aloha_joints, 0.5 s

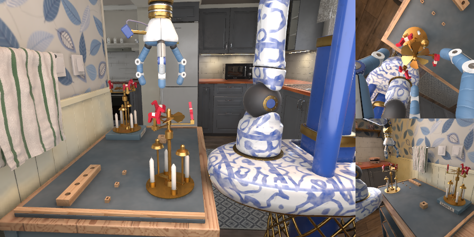R joints -8 -7 9 106 1 80 101, 367 101 1150, 1 0 -100, 10 -100 0, 100, tips 0 -58 146, 50 29 147, -50 29 147. Torso joints 517. Camera 321 668 1191, 1 -97 -25, -100 -1 -1
[-0.139, -0.124, 0.159, 1.850, 0.019, 1.402, 1.768, 0.70, 0.000, -0.058, 0.146, 0.050, 0.029, 0.147, -0.050, 0.029, 0.147, 0.517]

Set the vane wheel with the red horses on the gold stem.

done
